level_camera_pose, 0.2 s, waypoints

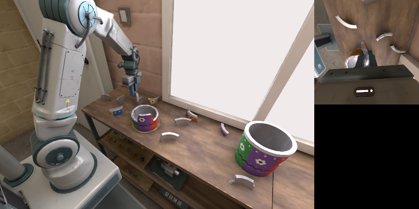R -146 432 691, -3 100 -2, 54 4 84, 12. Camera 579, -1 60 80, 100 2 0
R464608423497600498554504584012

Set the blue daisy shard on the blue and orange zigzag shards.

R469608421498600496523504597000
